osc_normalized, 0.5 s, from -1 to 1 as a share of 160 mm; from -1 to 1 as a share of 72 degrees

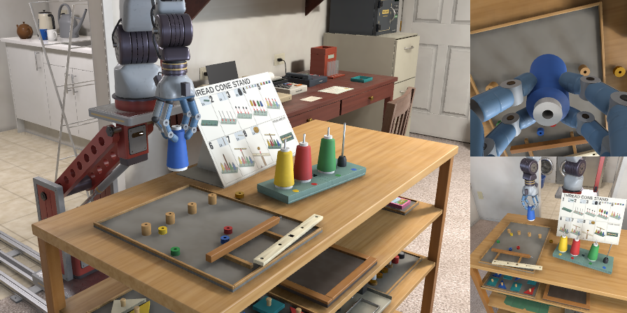R 615 -229 205, 0 -1 -100, 18 98 -1, 19, tips 19 -18 145, 18 18 145, -18 16 145, -18 -18 145. Base. Camera 1521 -1093 564, -61 73 -32, 77 64 0

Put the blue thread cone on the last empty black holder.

[0.253, 0.636, 0.263, 0.000, 0.000, 0.000, 0.93, 0.000, 0.000, 0.000, 0.000, 0.000, 0.000, 0.000, 0.000, 0.000, 0.000, 0.000, 0.000, 0.000, 0.000, 0.000]
